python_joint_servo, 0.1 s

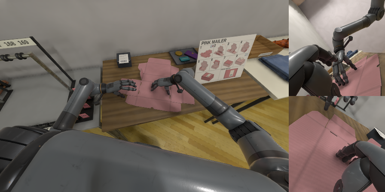R joints 35 36 -46 98 72 -61 -35, 533 -19 795, 1 6 -100, 14 99 6, 96, tips 16 -18 120, 29 106 123, 6 107 125, -18 107 121. L joints -13 33 6 114 113 -67 -75, 437 183 855, 25 -68 -69, -24 65 -72, 96, tips 17 13 122, 29 -105 124, 6 -108 125, -18 -108 121. Torso joints 629. Base. Head 12 58. Camera 111 13 1370, 52 11 -85, 20 -98 0
right.servo_j([0.611, 0.620, -0.794, 1.710, 1.253, -1.071, -0.613])
right.gripper.move(0.096)
right.move_thumb(0.016, -0.018, 0.120)
right.move_index(0.029, 0.106, 0.123)
right.move_middle(0.006, 0.107, 0.125)
right.move_ring(-0.018, 0.107, 0.121)
left.servo_j([-0.232, 0.580, 0.111, 1.987, 1.967, -1.177, -1.314])
left.gripper.move(0.096)
left.move_thumb(0.017, 0.013, 0.122)
left.move_index(0.029, -0.105, 0.124)
left.move_middle(0.006, -0.108, 0.125)
left.move_ring(-0.018, -0.108, 0.121)
torso.move(0.629)
base.move(0.000, 0.000, 0.000)
head.move(0.202, 1.012)

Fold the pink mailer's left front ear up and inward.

right.servo_j([0.602, 0.599, -0.806, 1.658, 1.273, -1.056, -0.654])
right.gripper.move(0.094)
right.move_thumb(0.019, 0.014, 0.127)
right.move_index(0.029, 0.106, 0.124)
right.move_middle(0.006, 0.087, 0.127)
left.servo_j([-0.235, 0.570, 0.112, 1.955, 1.980, -1.198, -1.345])
left.move_thumb(0.017, 0.012, 0.122)
left.move_index(0.029, -0.107, 0.124)
left.move_ring(-0.018, -0.107, 0.121)
torso.move(0.628)
